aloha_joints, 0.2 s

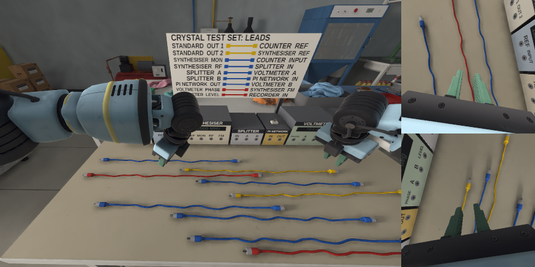R joints 137 62 -103 104 -108 95 -75, 543 -431 107, 18 -38 -91, -90 -43 0, 24. L joints 135 17 -101 93 86 -101 140, 544 114 105, 18 39 -90, 91 -41 0, 24. Torso joints 329. Base. Head 0 37. Camera 226 0 444, 80 0 -60, 0 -100 0
[2.361, 0.292, -1.767, 1.629, 1.499, -1.770, 2.440, 0.22, 2.389, 1.083, -1.796, 1.820, -1.877, 1.658, -1.311, 0.22, 0.329, 0.000, 0.000, 0.000, -0.002, 0.640]

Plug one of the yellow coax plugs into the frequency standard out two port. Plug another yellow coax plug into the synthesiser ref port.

[2.310, 0.167, -1.768, 1.423, 1.517, -1.795, 2.524, 0.22, 2.344, 1.049, -1.804, 1.690, -1.892, 1.644, -1.248, 0.22, 0.329, 0.000, 0.000, 0.000, 0.000, 0.642]
